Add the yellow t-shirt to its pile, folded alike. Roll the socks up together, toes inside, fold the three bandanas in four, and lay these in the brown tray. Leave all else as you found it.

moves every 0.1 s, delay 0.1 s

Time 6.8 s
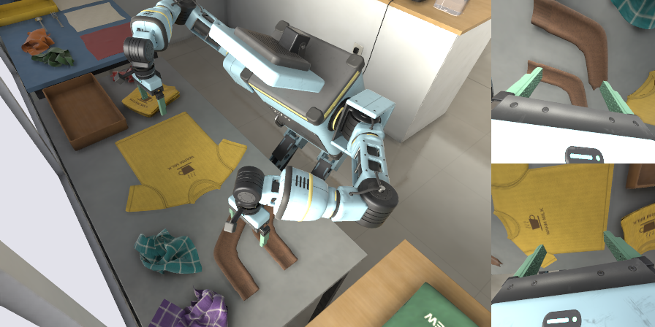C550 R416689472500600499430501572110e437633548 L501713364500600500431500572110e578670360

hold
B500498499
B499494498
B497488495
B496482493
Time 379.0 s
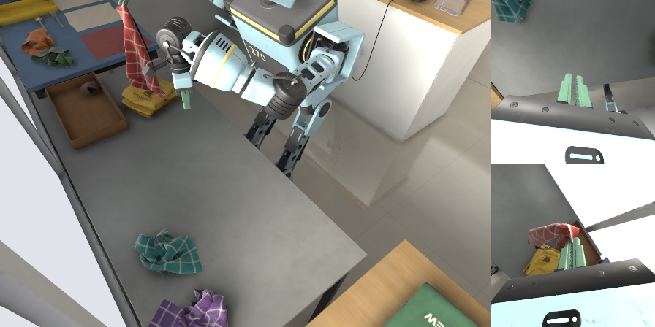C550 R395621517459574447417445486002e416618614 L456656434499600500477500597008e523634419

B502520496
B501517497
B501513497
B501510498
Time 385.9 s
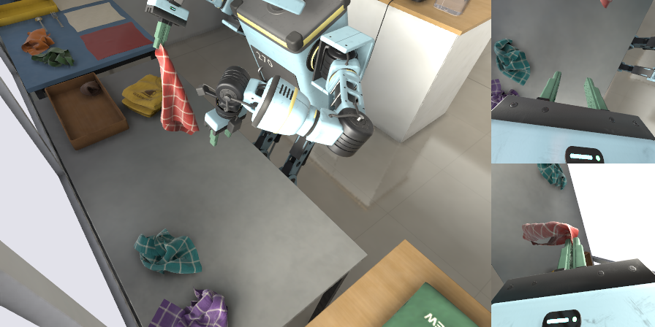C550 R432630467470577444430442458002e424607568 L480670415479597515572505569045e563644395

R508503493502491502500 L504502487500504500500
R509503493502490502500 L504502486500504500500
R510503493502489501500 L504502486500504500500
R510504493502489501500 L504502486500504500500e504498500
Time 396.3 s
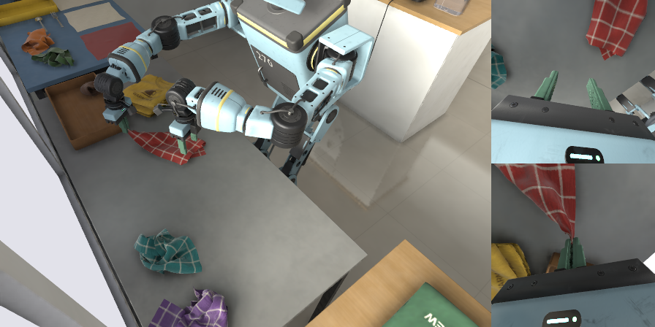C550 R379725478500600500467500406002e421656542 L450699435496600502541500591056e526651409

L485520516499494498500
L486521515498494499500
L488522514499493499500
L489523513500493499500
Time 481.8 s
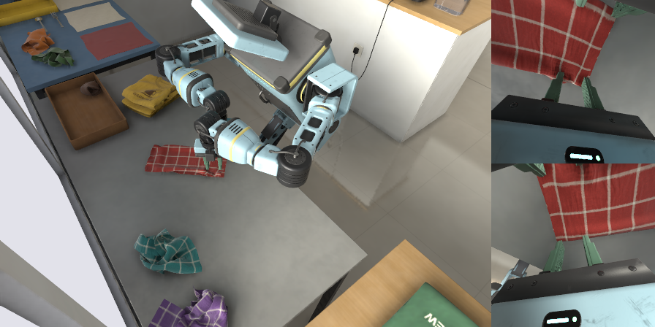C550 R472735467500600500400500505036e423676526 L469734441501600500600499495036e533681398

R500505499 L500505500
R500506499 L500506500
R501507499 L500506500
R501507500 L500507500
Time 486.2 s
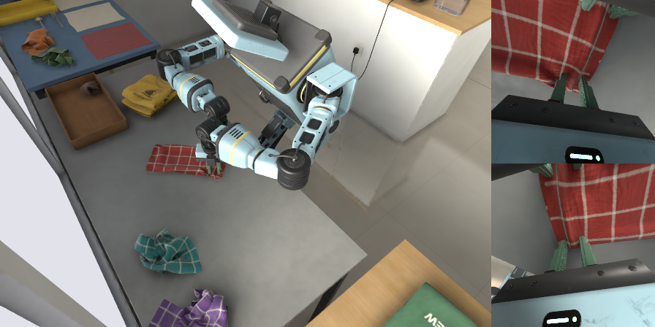C550 R473741466502600499400502505024e423680526 L469740440500600500600500494024e534685398

hold
R499504500
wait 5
R499505501 L500505500
hold
R499504501 L500504500
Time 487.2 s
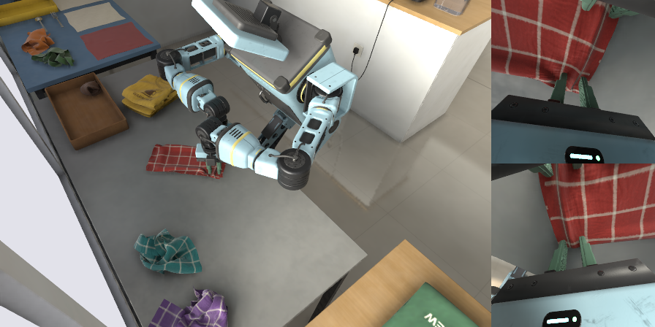C550 R473741466502600499400502505024e423680526 L469740440500600500600500494024e534685398

hold
hold
hold
R499505500
hold
hold
R499504501 L500505500
hold
L500504500
hold
R499505500
hold
R499504501
hold
hold
hold
R499505500
L500505500
hold
R499504501 L500504500
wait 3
R499505500
hold
L500505500
R499504501
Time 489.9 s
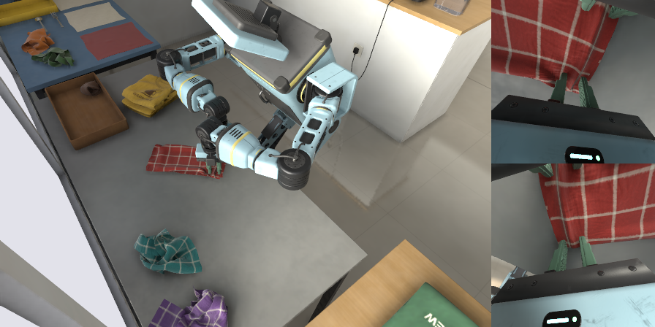C550 R473741466502600499400502505024e423681526 L469740440500600500600500494024e534685398

hold
L500504500
hold
R499505500
hold
R499504501
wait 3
R499505500
hold
L500505500
hold
R499504501
hold
hold
R499504500501500500495 L500505500500500500495
L500504500
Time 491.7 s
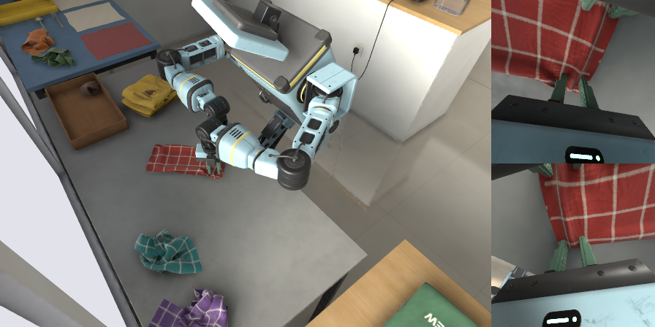C550 R473741466502600499400502505024e423681526 L469740440500600500600500494023e534685398

R499504501500500501495 L500504500501500500497
R499504501500500501496 L499503500
L499503500500500500497
hold
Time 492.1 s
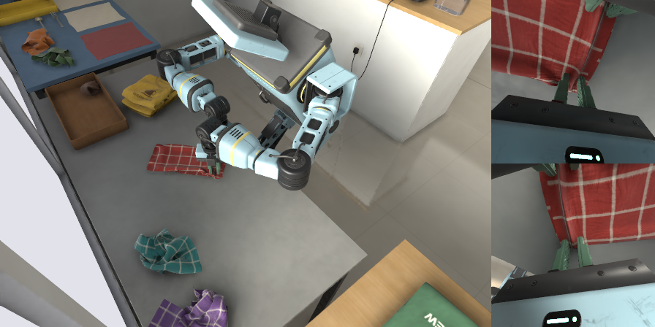C550 R473741466502600499400502505016e423681526 L469740440500600500600500494014e534685398

R498503501501500500496 L500504500500500500497
hold
R498504501501500500496 L500503500501500500497
hold
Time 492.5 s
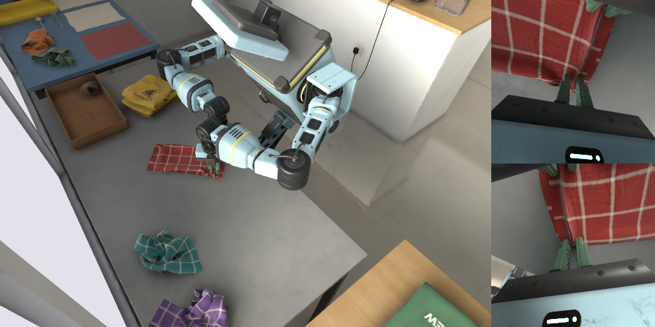C550 R473741466502600499400502505009e423681526 L469740441500600499600500494008e534685398

R499504501501501501497 L500503500500499500497
R499503501
R499503501501500500497 L500504499500500499497
R499504501
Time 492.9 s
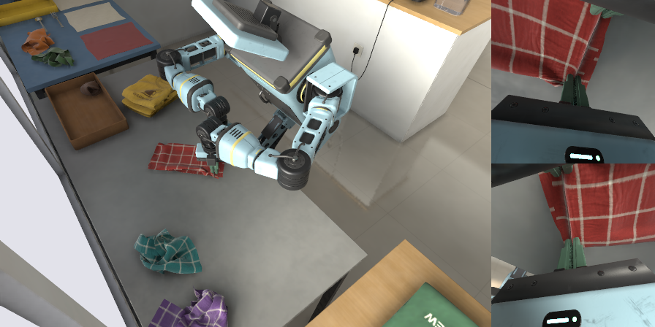C550 R473741466502600499400502506002e423681526 L469740441500600500600500495002e534685398

L500503499
L500503499500500500505
hold
R499503501501500500505
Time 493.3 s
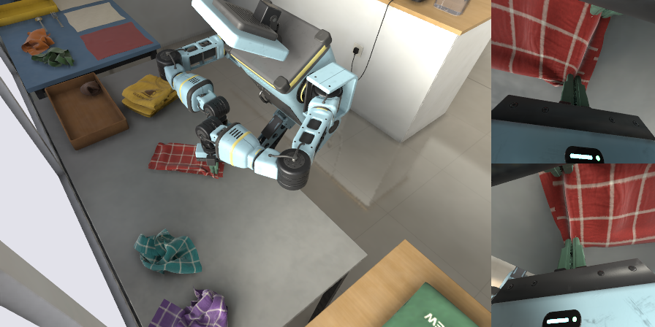C550 R473741466502600499400502505002e423681526 L469740441500600500600500494002e534685398

hold
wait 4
R499502501 L499502499
R498501501 L498500499
R497499501 L498498500
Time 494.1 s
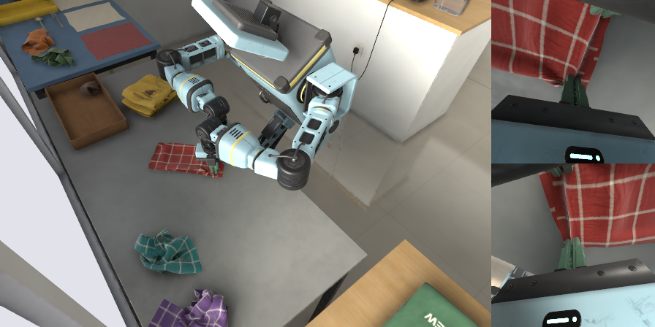C550 R473741466502600500400502505002e423681526 L469740441500600500600500495002e534685398

R496499501 L497498501
R496499501 L496498501
R495499500 L494498501
R494499500 L493498500
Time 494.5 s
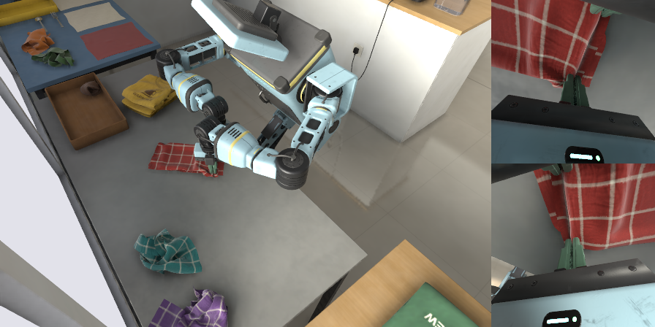C550 R471741466502600500400502505002e422680526 L468739441500600500600500495002e532685399

R494499500 L494499500
R495500501 L495500500
R496500501 L496500500
L497500500
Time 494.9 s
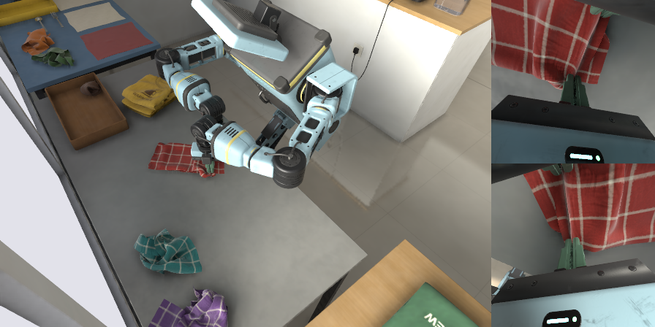C550 R469740466502600500400502505002e422680528 L465739441500600500600500495002e530685400

R499500500
hold
hold
L501500500500500500518
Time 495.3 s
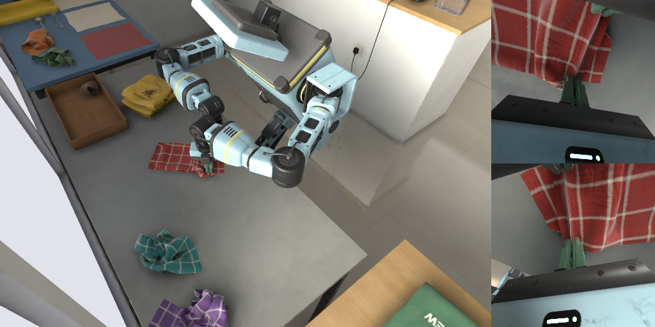C550 R468740467502600500400502505002e421680528 L464739441500600500600500495002e530685400

hold
L502500500
L503499500
L505498500
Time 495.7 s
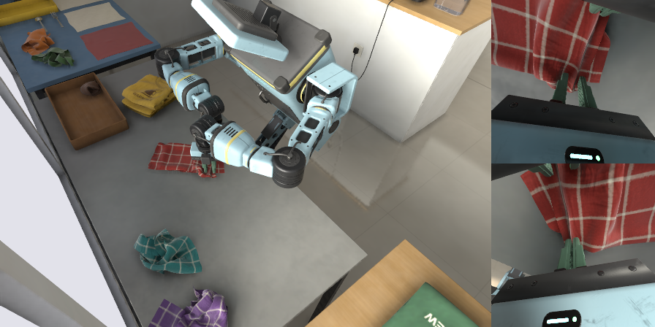C550 R468740467502600500400502505002e421680528 L465739441500600500600500495020e530685400

L505498500500500500519
L505498500
L506498500
L505499500
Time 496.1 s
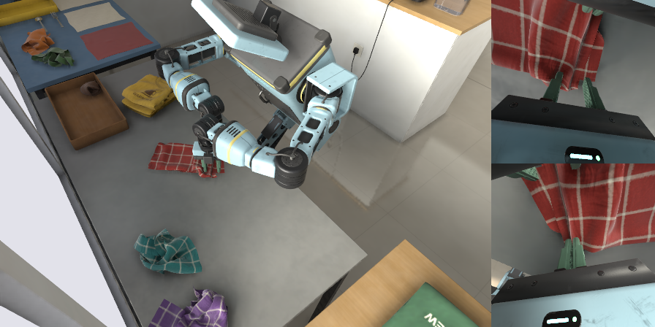C550 R468740467502600500400502505002e421680528 L467738441500600500600500494039e532684399

L504499500
hold
L501500500
hold
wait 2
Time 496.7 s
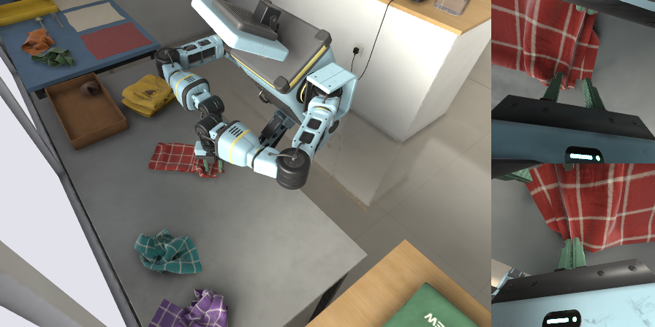C550 R468740467502600500400502505002e421680528 L469737441500600500600500495039e533684398

R501500500 L500499500
R502500500 L500497500
R504500499 L500495500
R505500499 L500493500500500500511
R507499499 L500491500
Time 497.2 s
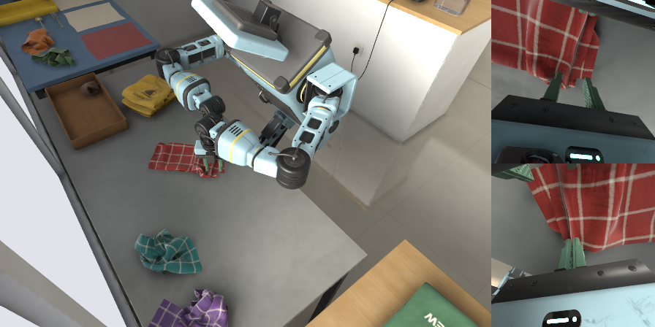C550 R469740466502600500400502505002e422680528 L469736441500600500600500495039e533684398

R509499500 L500489500
R509500500 L500489499
R508500499 L500489498
R509500499 L500489496
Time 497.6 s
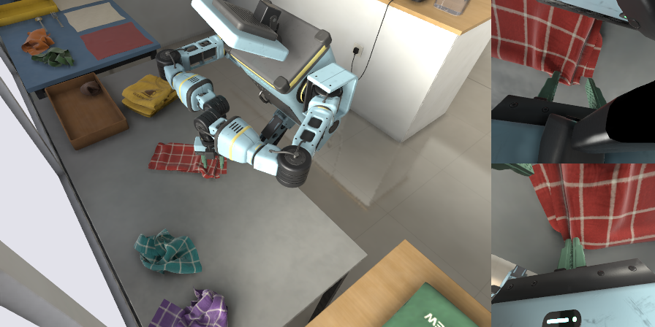C550 R473740466502600500400502505002e423680526 L469731441500600500600500494050e533682398

R509501499 L500489495
R508501500 L500489494
R507501500 L499490493e504492498
R506501500 L499492493
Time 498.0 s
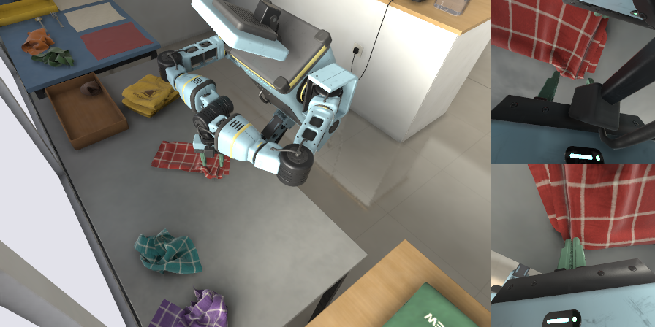C550 R476740466502600500400502505002e424681524 L469727438500600500600500495050e534680398

R505501499 L500494494
R503501499 L500496495
R502500500 L500498497
L500499499
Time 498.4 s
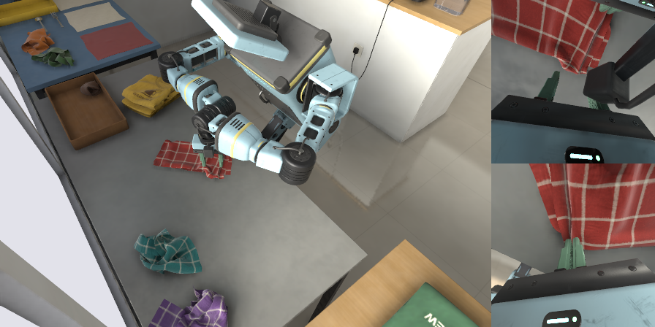C550 R478741466502600500400502505002e425681522 L469724436500600500600500495050e535677397

hold
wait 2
R500501500500500500516
R501501500
R502501500
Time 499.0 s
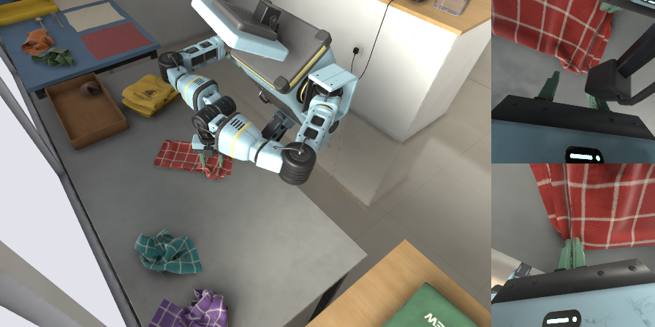C550 R478741466502600500400502505002e425681522 L469724436500600500600500495050e535677397

R503501500500500501522
R505501500
R506501499
R506501499
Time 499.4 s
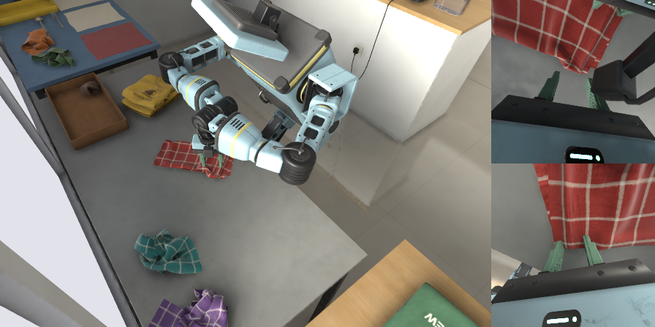C550 R480741466501600500400501505038e426681521 L469724436500600500600500495050e535677397

R505501500
R505501500
R504501500
R503501500
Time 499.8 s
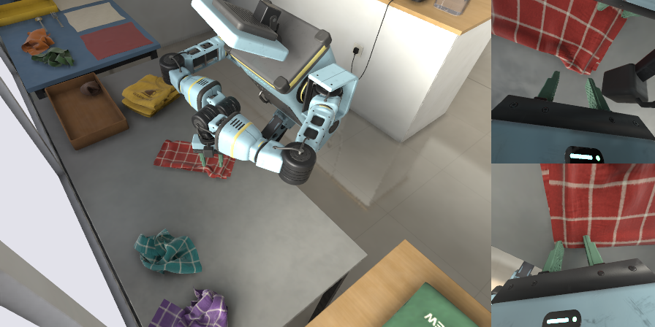C550 R482741466501600500400501505038e427681520 L469724436500600500600500495050e535677397

hold
hold
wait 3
R500499500
R500497500
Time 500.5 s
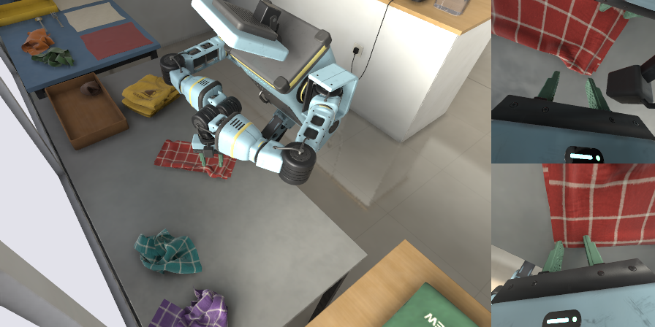C550 R483741466501600500400501505038e428681520 L469724436500600500600500495050e535677397

R500492500e500492500
R501488500500500499512
R501485500
R499484501
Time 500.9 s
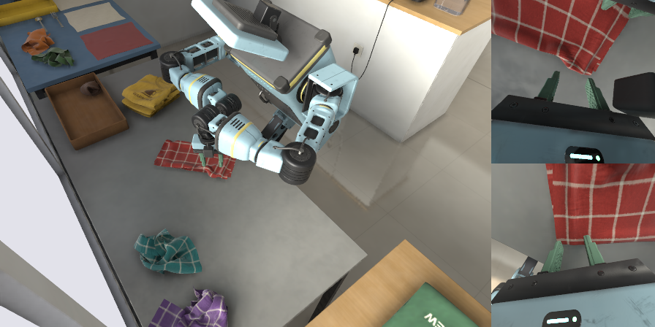C550 R483737466502600500400502505048e428679520 L469724436500600500600500495050e535677397

R497483503
R496483505
R493484507
R491485509
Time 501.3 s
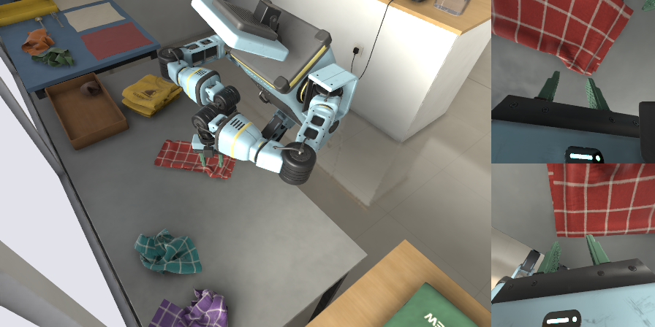C550 R482730467502600500400502505050e427675521 L469724436500600500600500495050e535677397

R489486512
R488488513
R488490512
R490493510
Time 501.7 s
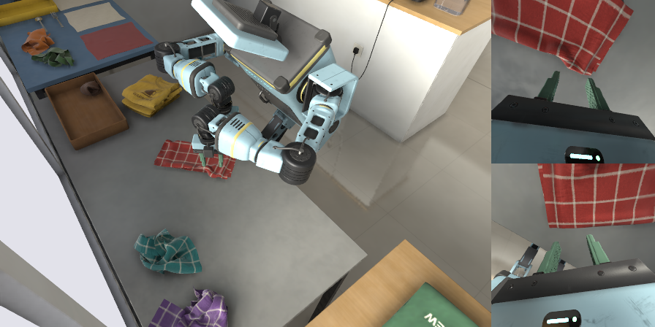C550 R477724472503600500400503505050e423673527 L469724436500600500600500495050e535677397

R493495507
R496497505
hold
hold
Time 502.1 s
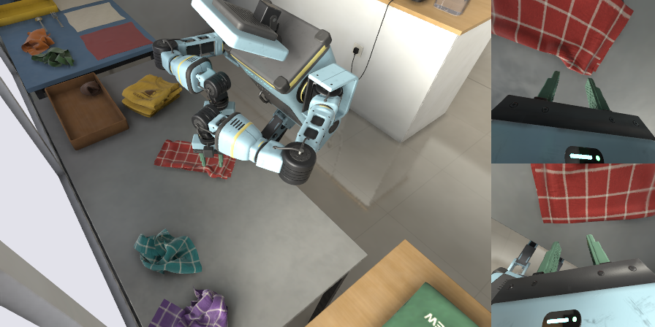C550 R474722475503600500400503505050e420672531 L469724436500600500600500495050e535677397

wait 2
R500501499500501500493 L500501500500500500493
R501503498 L501502501
R504506497500501500493e503500495 L504504501501501501493
R506508495500502500493e504498494 L506505502501502501500
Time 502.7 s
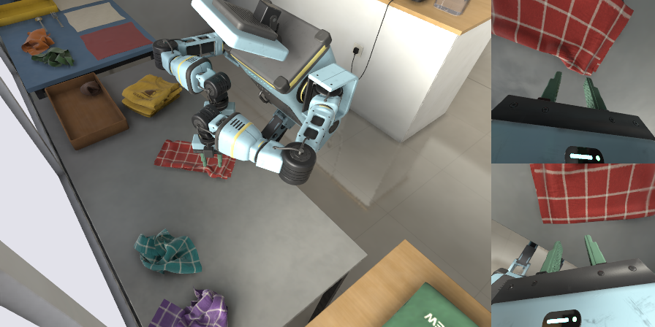C550 R474722475503600500400503506043e420672530 L469724436500600500600500495043e535677397

R507509493500503500500e505502492 L507507502500503500500
R508511492500503501500 L508508503500503500500
R509514492500503501500 L509511503500503501500
R510514491500504500500 L510510503500504501500
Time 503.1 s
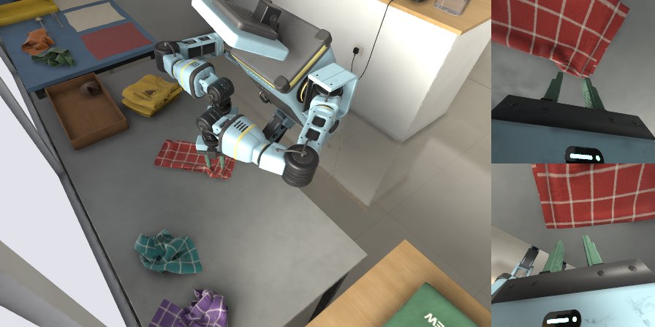C550 R477727472502600500400502510036e423673527 L472727437500600500600500491038e538679396

R509513491499504500500 L510510503500504500500
R508512491499503500500 L508509503500503500500
R507511493500502500500 L507507503500503501500
R506509494500502500500 L506506502
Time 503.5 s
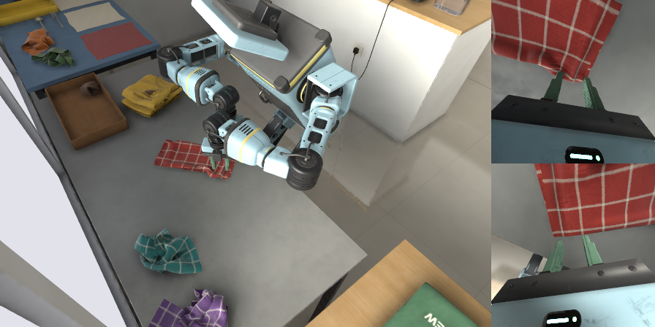C550 R481732468502600500401502515036e426676522 L476732438499600500599501485038e541681395

R505505496 L504505501500501500500
R503503498500501500500 L502503501501501500500
L501501501
hold
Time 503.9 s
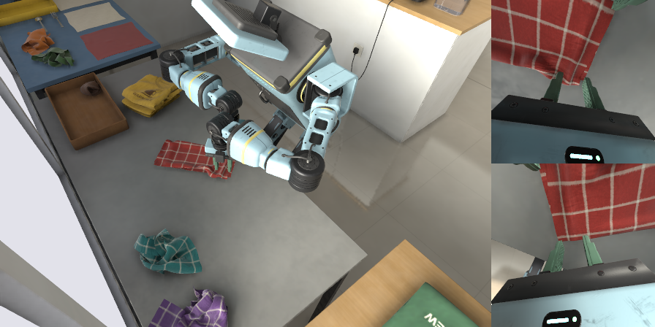C550 R483735467501600500402501517036e428677520 L478734439498600501599502483038e542683395

hold
R500501500 L500500500
R500502499 L500501500
R500503499 L500503500
R500503499 L501505500
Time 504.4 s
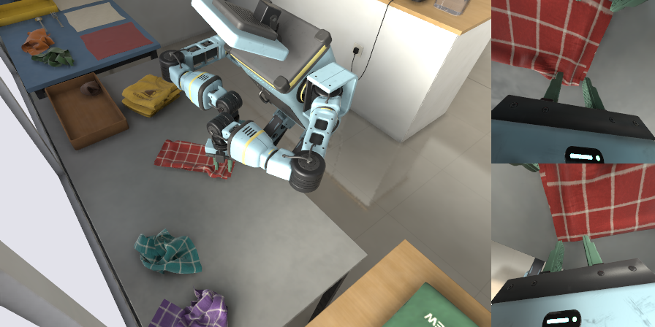C550 R483736466502600500402501517036e428678520 L478734439498600501598502483038e543683395

R500505499 L501506500499500500500
R500506499499500500500 L501506500
R500507499 L500507500
R500507500 L501507500500500499500
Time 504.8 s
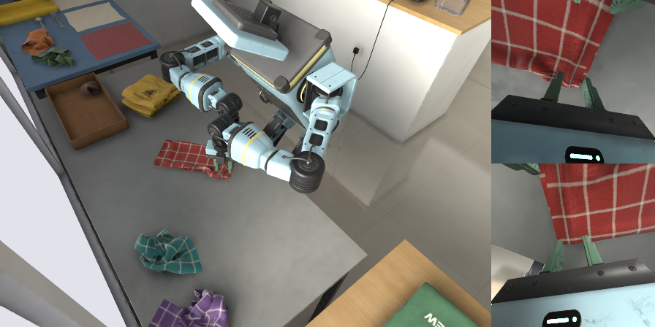C550 R483738466502600500402502517036e428679520 L478736439498600500599502483038e543684395

R500505499 L501506500
R500504499 L500504500
R500503499 L500503500
R500502500 L500502500
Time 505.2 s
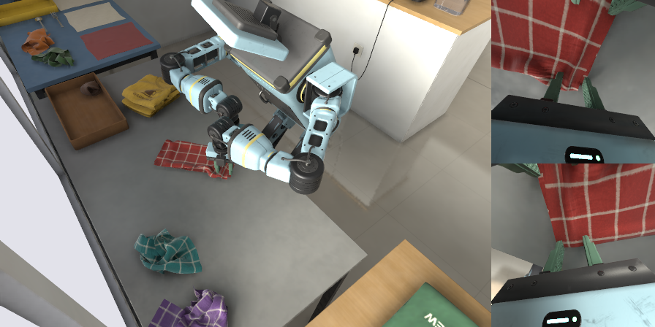C550 R483740466501600499402502517036e428680520 L478739439499600500599501483038e543685395

hold
hold
hold
R500501500 L500501500
R500502500 L500502500
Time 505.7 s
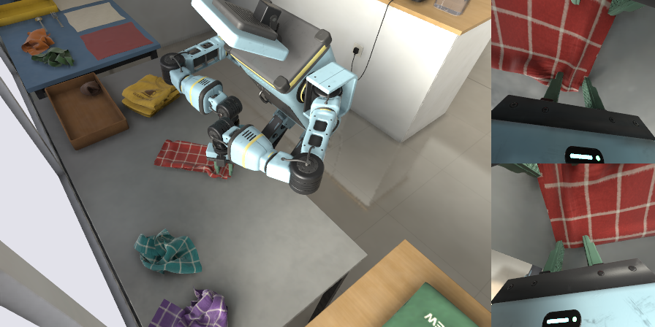C550 R483741466501600499402502517036e428681520 L478739439499600500599501483038e543686395

R500503500 L500503500
R500504500 L500504500
L500504500
L500504500
